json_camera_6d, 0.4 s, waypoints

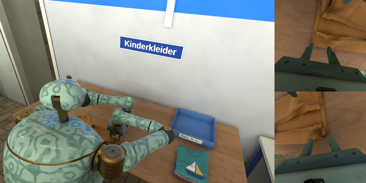R -147 306 1039, -19 78 59, 91 37 -20, 50. L -103 245 1147, -22 83 52, -92 -36 18, 46. Base. Camera 1665, 6 -86 -51
{"right": {"position": [-0.147, 0.306, 1.039], "rotation": [0.369, -0.502, 0.782, 0.910, 0.366, -0.195], "gripper": 0.050}, "left": {"position": [-0.103, 0.245, 1.147], "rotation": [-0.337, 0.439, -0.833, -0.917, -0.355, 0.183], "gripper": 0.046}, "base": [0.000, 0.000, 0.000]}

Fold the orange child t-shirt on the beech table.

{"right": {"position": [-0.151, 0.344, 1.067], "rotation": [0.370, -0.502, 0.782, 0.910, 0.367, -0.195], "gripper": 0.050}, "left": {"position": [-0.102, 0.293, 1.164], "rotation": [-0.360, 0.434, -0.826, -0.908, -0.366, 0.203], "gripper": 0.046}, "base": [0.000, 0.000, 0.000]}
